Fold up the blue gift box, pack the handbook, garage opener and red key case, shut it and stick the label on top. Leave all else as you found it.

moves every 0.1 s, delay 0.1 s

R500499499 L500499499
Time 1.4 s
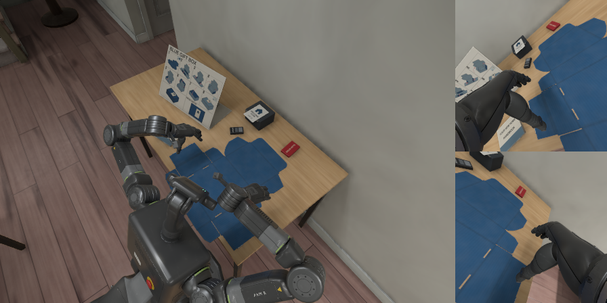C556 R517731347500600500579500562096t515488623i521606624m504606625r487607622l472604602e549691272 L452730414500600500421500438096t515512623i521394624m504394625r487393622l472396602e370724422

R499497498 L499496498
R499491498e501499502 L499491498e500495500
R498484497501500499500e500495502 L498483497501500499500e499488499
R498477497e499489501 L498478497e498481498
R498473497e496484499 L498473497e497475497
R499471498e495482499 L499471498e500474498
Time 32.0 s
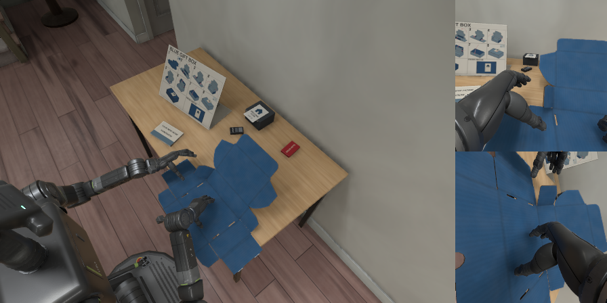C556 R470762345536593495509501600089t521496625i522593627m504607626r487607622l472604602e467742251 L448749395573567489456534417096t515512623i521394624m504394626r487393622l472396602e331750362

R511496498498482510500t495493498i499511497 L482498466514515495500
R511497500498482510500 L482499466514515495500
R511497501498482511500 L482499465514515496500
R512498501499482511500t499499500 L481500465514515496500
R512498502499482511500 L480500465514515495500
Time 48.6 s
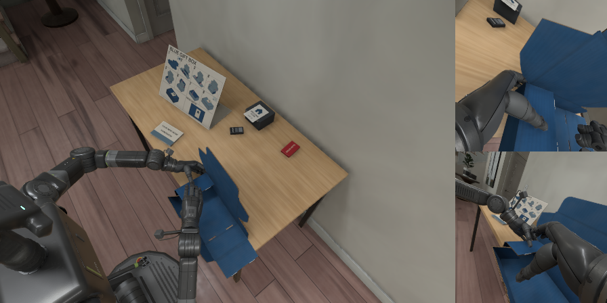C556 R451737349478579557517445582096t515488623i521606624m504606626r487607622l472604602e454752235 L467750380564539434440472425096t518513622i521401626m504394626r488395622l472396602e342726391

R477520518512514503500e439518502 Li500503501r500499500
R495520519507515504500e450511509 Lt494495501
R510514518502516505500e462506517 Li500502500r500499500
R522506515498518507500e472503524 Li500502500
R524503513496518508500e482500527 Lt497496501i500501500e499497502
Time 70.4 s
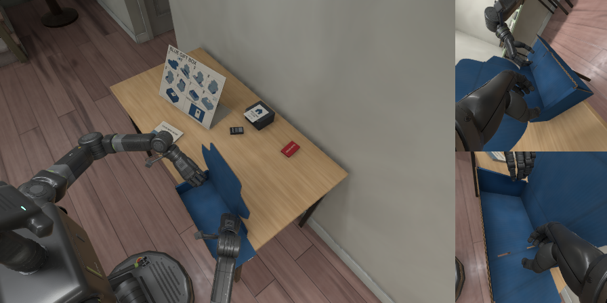C556 R492756325483598505522498598039t515520625i521574625m504574625r488575622l472577609e480730226 L461743374532594512443509582040t515481624i521426625m504426625r487426622l472424610e359711399

R518498480503516508500 L515503474493485513500
R520499482505519509500 L516502474493485513500
R520500484506520510500 L515505476493486512500
R519500486506520510500 L513512479494487511500
R519500489507520510500 L509524484495490508500
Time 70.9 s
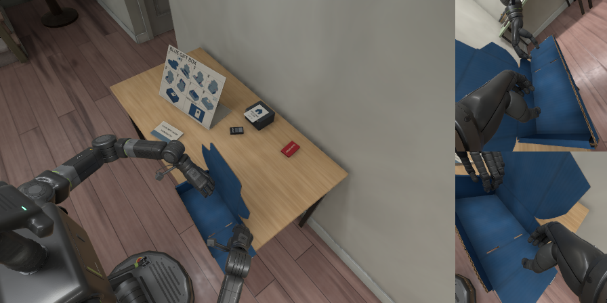C556 R501755317472594520552497586039t515520625i521574625m504574625r488575622l472577609e476731216 L468746362509600505424504564040t515481624i521426625m504426625r487426622l472424610e373712395

R517500491507519508500 L505539492497495504500e505513491
R517500492507518508500 L501546498
R517499492507518508500 L499541500
R517499494506518509500 L498529500
R517499497506517508500 L499522500
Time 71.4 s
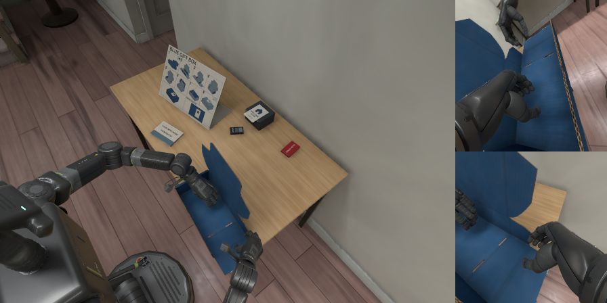C556 R510755314468586540576498565039t515520625i521574625m504574625r488575622l472577609e472733211 L470764360505600502421503561040t515481624i521426625m504426625r487426622l472424610e374719391

R517499502505514506500 L499517500
R514500509503508503500 L498516500
R510500512 L498517501t500497501
R505501510 Lt501499501
R502501504499500500500 Lt501491500i500504500m500502500
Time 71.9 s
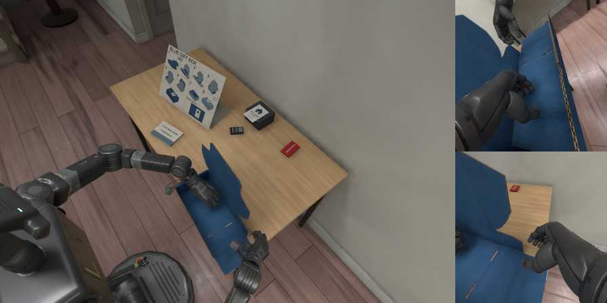C556 R516755317469582549584500555039t515520625i521574625m504574625r488575622l472577609e472735215 L470765360505600503421502561042t515483624i521426625m504426625r487426622l472424610e375719391

R501500502 Lt501482497i499509498m500504499
Lt502476495i499512497m500506498
Lt502478496i499509498m500504499
Lt500501501i500492502m500496501
R503501501 Lt499503502
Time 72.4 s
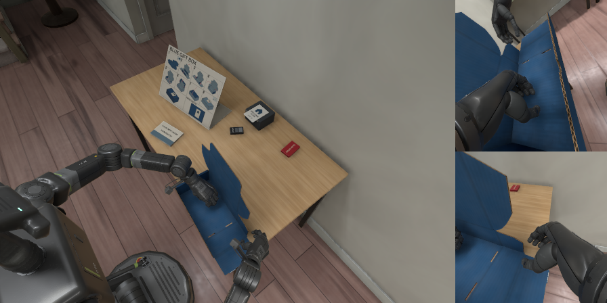C556 R515755318469582548584500555039t515520625i521574625m504574625r488575622l472577609e472735215 L469765361504600504420501560029t516478623i520437623m504431624r487426622l472424610e374719391

R504502502 Lt499504502
Li501492501
Li501493500
R501501502 Lt499498501i501494500
hold
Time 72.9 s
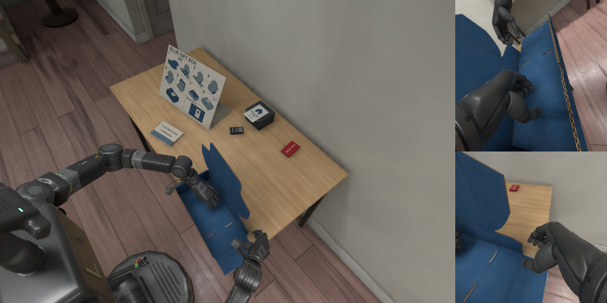C556 R516755317469582548584500554039t515520625i521574625m504574625r488575622l472577609e472735216 L470765360505600504420501561043t515483624i521425625m504426625r487426622l472424610e375719391

Li500500501
R499500504 Lt500497501i500502500
R493500511500501500500 Lt500496501i500503500
R485500516500502500500
R474499517499503498500 Lt500495501
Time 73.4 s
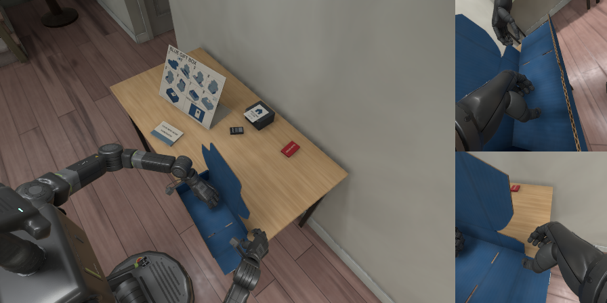C556 R514755321469582549585500553039t515520625i521574625m504574625r488575622l472577609e471736217 L470765360504600504420501561042t515483625i521425625m504426625r487426622l472424610e375719391

R465499513498504495500
R458498506497504492500 Lt499495500
R457499503497504491500 Lt499495500
R458500511497505489500
R463501521499506487500 Lt499495500
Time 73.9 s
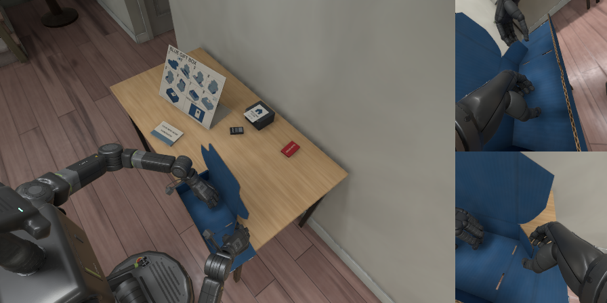C556 R497754323482586548587492548040t515520625i521576626m504574625r488575622l472577609e465742217 L470765360504600504420501561041t515482625i521426625m504426625r487426622l472424610e375719391

R472503530501507485500 Lt499494499
R481505534502508483500i500497500e474521531
R492506536503508482500
R501506536504507481500 Lt500494500
R508506533504507482500 Li499501500
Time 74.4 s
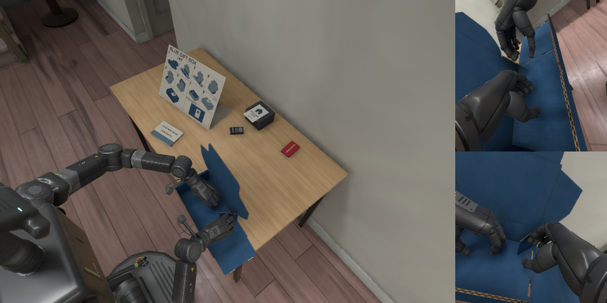C556 R487756339515585551586463535038t515520625i521572625m504574625r488575622l472577609e450753233 L470765360504600504420501561041t515481624i521425625m504426625r487426622l472424610e375719391

R510505523503505485500i500501500
R506501503502502494500
R502495482502500502500i500501500
R498488461502498508500i500501500m500502501 Lt499494500
R496482449503496508500e511489446
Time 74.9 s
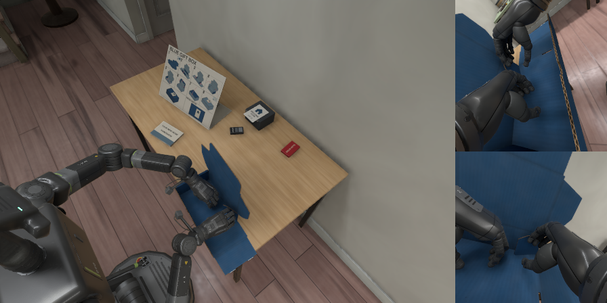C556 R489755340526580554584454529039t515520625i521573625m504574625r488575622l472577609e447755235 L470765360504600504420501561040t515481624i521426625m504426625r487426622l472424610e375719391

R496474446503494504500
R495471449503494499500 Li501500500
R488474451503493496500
R480487456503493495500
R477506464503494496500
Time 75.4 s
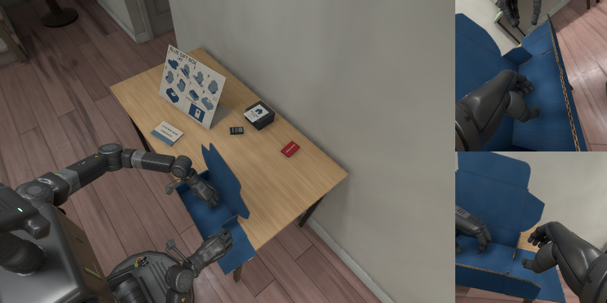C556 R485743315519578560581453535039t515520625i521574625m504574626r488575622l472577609e450747207 L470765360504600504420501560040t515481624i521427625m504426625r487426622l472424610e375719391

R484520477502496497500e473488461 Li500499500
R503522496501500499500e488498489
R521515514499502499500 Lt500493500
R527506530497502500500
R523501538495500501500
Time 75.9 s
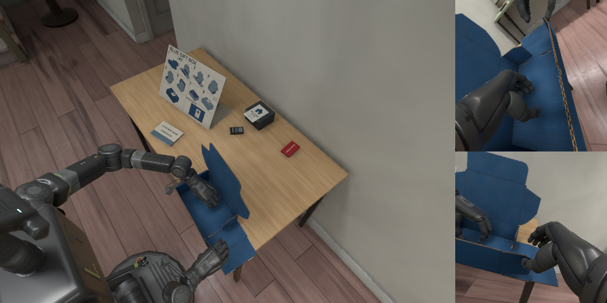C556 R484750310520576562578449536040t515519625i521574625m504574626r488575622l472577609e444743194 L470765360504600504420501560040t515481624i521426625m504426625r487426622l472424610e375719391

R512499543495499502500 Li500499501
R501499543494498504500
R490500540491496508500
R484500533488494511500t501502500e524498543
R478502526486492513500
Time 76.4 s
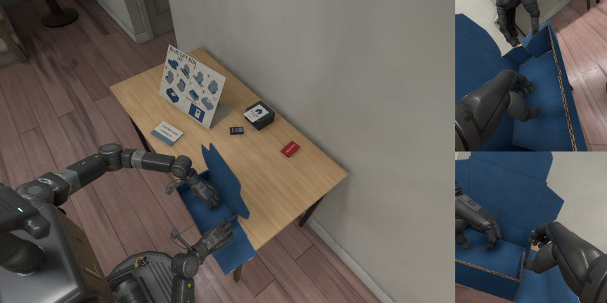C556 R484750330510585552580463546040t514519625i521574625m504574626r488575622l472577609e457748221 L470765360505600504420501561040t515481625i521426626m504426625r487426622l472424610e375719391

R476503519486492513500t502501500 Lt500492500
R476504512488493513500
R483502506491494509500t502499500
R499500501496493503500 Lt500492499i499499499
R515496498500491497500
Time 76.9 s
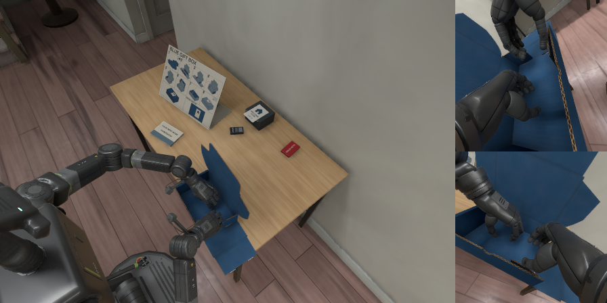C556 R474751335490593536578485561038t516521624i521574625m504574626r488575622l472577609e463746232 L470765360504600504420501561040t515480625i521425626m504426625r487426622l472424610e375719391

R526494493502487493500t501498500
R528492488502484492500
R524492482500482492500t500499500 Li501501500
R518493480499482493500t499500500
R513495483499485495500
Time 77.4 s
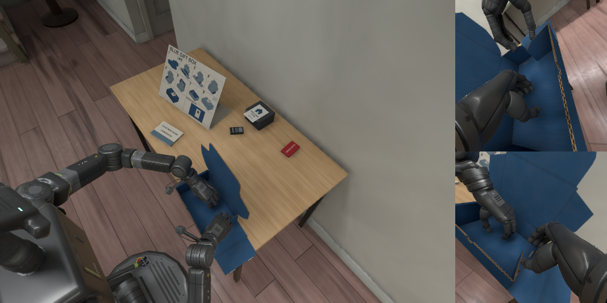C556 R484748329492593535559476577040t516519624i521574625m504574626r488575622l472577609e470738221 L470765360504600504420501560040t515480624i521425625m504426625r487426622l472424610e375719391

R508497489499490497500 Lt499493499
Lt499493500
Li500500501
hold
hold
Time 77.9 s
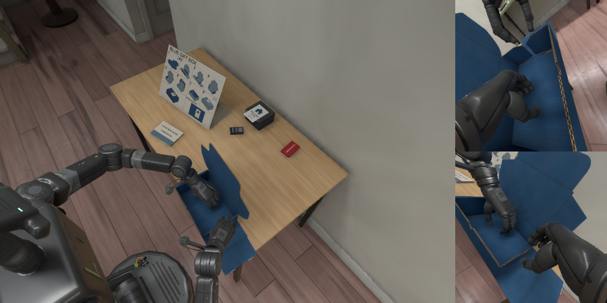C556 R486747325492594533549475584039t515520624i521574625m504574626r488575622l472577609e475732214 L470765360504600504420501560040t515481624i521427626m504426625r487426622l472424610e375719391

R502500499500497499500
R502500495500493498500 Li500499500
R503499490500488496500
R504499484501484495500
R506501476505483494500
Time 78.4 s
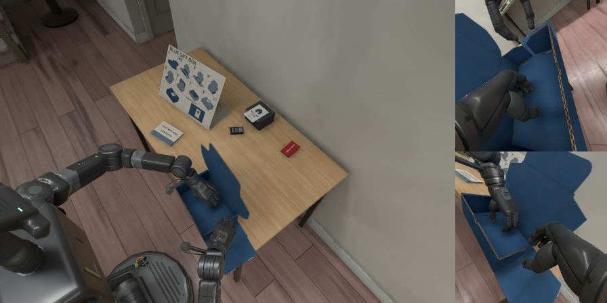C556 R486746321492594533535472590039t515520624i521574625m504574626r488575622l472577609e476727208 L470765360504600504420501560040t515481624i521427626m504426625r487426622l472424610e375719391

R507505470509483495500 Li500499500
R507507468511485495500
R508507468511487495500
R509508469511488496500 Lt499492499i500498500
R509510471511489497500e479502477
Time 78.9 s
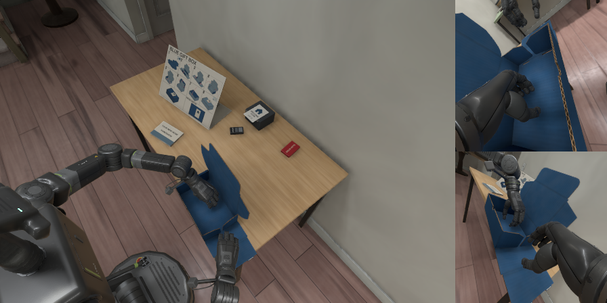C556 R490749306491588546509455589039t515520624i521574625m504574626r488575622l472577609e473713188 L470765360504600504420501560040t515481624i521426625m504426625r487426622l472424610e375719391

R509513471512489497500e471520484
R509519469514490498500
R511524468516491498500
R511533470517493500500
R509537477515494500500 Lt500492500
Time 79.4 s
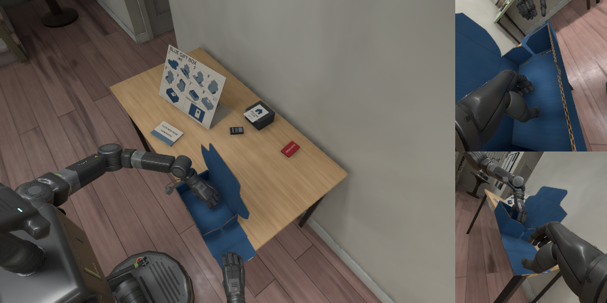C556 R494758290485575564495434575039t515520624i521574625m504574626r488575622l472577609e457728185 L470765360504600504420501561040t515481624i521426625m504426625r487426622l472424610e375719391

R504534498509496500500
R499525520
R496504530
R496484528e512496505 Lt500491500i501499500
R496462522498499500500
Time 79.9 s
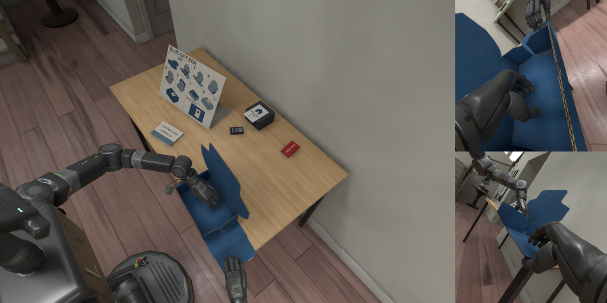C556 R494766295483569570493428569040t515520624i521574625m504574626r488575622l472577609e454737193 L470765360504600504420501561040t515481624i521426625m504426625r487426622l472424610e375719391

R496450519
R493446521499499500500
R489449527500498500500 Li499501500
R485455534
R482461540500498500500e525489515
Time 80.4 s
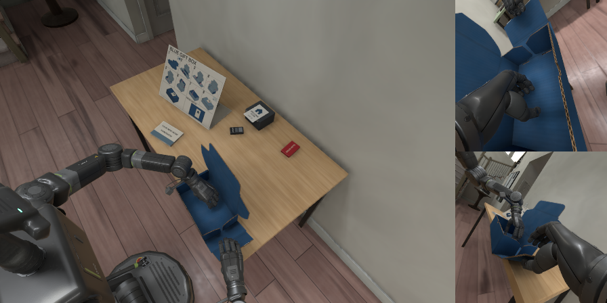C556 R489741307481571568491430570041t515518625i521574625m504574626r488575622l472577609e465728193 L470765360504600504420501561040t515481625i521426625m504426625r487426622l472424610e375719391

R478469546500498500500t500503500e526492523 Lt500491499
R477476548500498500500e524496529
R484485537500498499500e517499525
R497491517500498496500
R516495490500498493500t500503499
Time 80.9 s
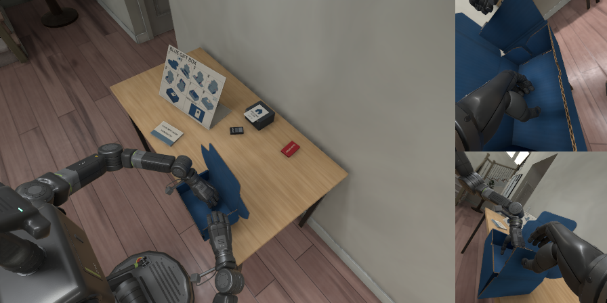C556 R480730325481572567486430570040t515519625i521574625m504574626r488575622l472577609e475726204 L470765360504600504420501561040t515480624i521426625m504426625r487426622l472424610e375719391

R531496469499497491500
R539499458499497489500
R540504457498496489500
R539511459498496489500t499500500e496491484 Li501501500
R540518460498496490500t500498501e497492487
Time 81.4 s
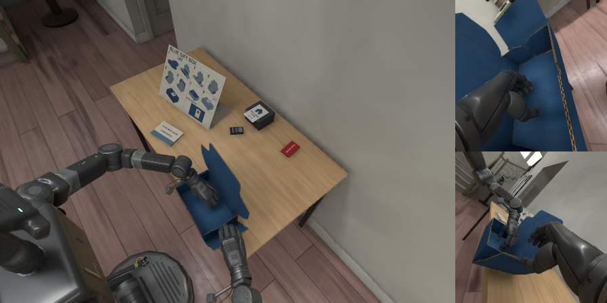C556 R497730307490575565471435570037t515522624i521574625m504574626r488575622l472577609e473721195 L470765360504600504420501560040t515480624i521426625m504426625r487426622l472424610e375719391

R537525463498496490500
R532530468497496490500
R525539477497496491500
R518545487497496492500
R507539504498497493500
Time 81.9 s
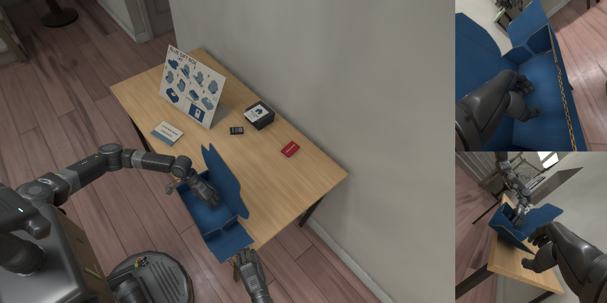C556 R512747292498578563456443569040t515519625i521574625m504574626r488575622l472577609e471723195 L470765360504600504420501560040t515481624i521426625m504426625r487426622l472424610e375719391

R497524518498497494500
R489503530498496494500 Li499500500
R486487534496496493500e512495512
R482481538493496493500
R481480541491498492500m500504501 Lt500490499i500499501
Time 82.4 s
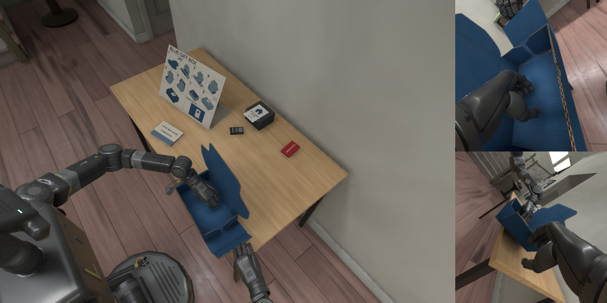C556 R507747303503580559446452569038t515519625i521574625m504572625r488575622l472577609e474725201 L470765360504600504420501561040t514481624i521427625m504426625r487426622l472424610e375719391

R480480541491499491500
R480482540491500491500m501502501 Li500499501
R480486540491501491500 Lt501490499
R481490540491502490500
R481499539491502490500 Li500498500
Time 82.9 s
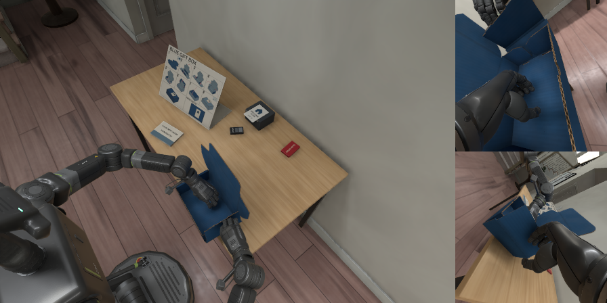C556 R498740320515586548440469574040t515519625i521574625m505575626r488575622l472577609e481722210 L470765360505600503420502561040t515481624i521427626m504426625r487426622l472424610e375719391

R483508537491503490500
R486519530491503490500m499501500
R490526522490503491500m499499499
R493532513489504492500i500504501 Li501499500
R496534507487505492500i500506501
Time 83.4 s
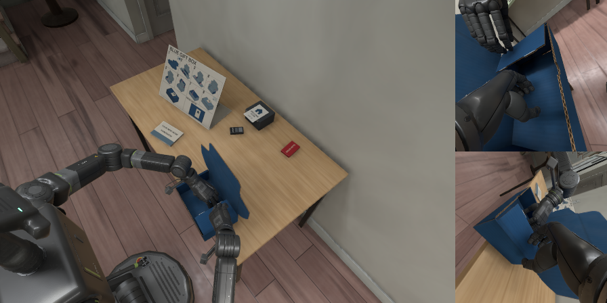C556 R491746334532589533440492580038t515519625i521570625m504575625r488575622l472577609e485722225 L470765360505600504421502561040t515480624i521426626m504426625r487426622l472424610e375719391

R498534503487506493500
R499530502487505494500 Li500499500
R500524501490504496500i501500500 Lt501491500
R500517501493503497500i501499500
R502510500i501498500
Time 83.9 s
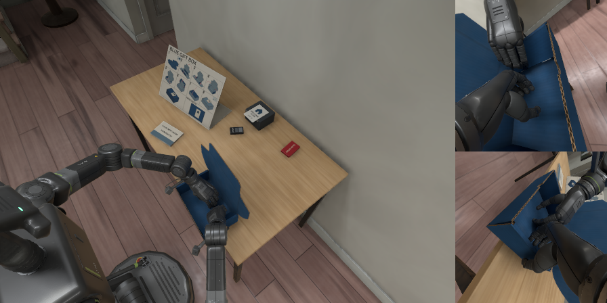C556 R490760334543589513447513584041t515519625i521577626m504574625r488575622l472577609e484725234 L470765360505600504420501561039t515480624i522425625m504426625r487426622l472424610e375719391

R501505500498500500500 Lt501492500
R502501500i500497500 Li500501500
Ri500497500
Ri500496500 Lt501492499
Rt500506500i500499500m500495501r500495500l500495500
